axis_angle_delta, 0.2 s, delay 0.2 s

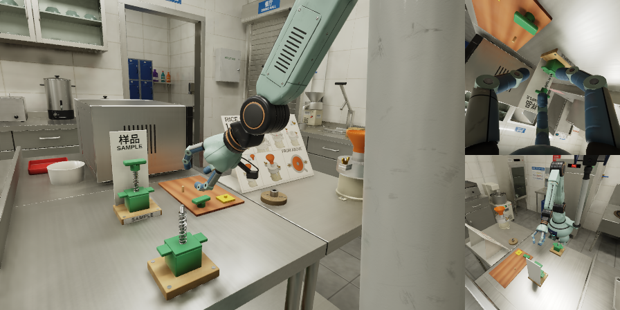R 441 172 150, 69 30 -66, -43 90 -4, 45, tips 0 -31 146, 27 15 146, -26 15 147. Base. Camera -150 365 356, 87 -42 -24, -43 -90 4

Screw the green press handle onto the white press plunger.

position: 6.5 -3.3 -3.6; rotation: -0.41 0.89 -0.19 22.2; gripper: 4.6; thumb: 0.0 0.0 0.0; index: 0.0 0.0 0.0; middle: -0.1 0.0 0.0
base: 0.0 0.0 0.0
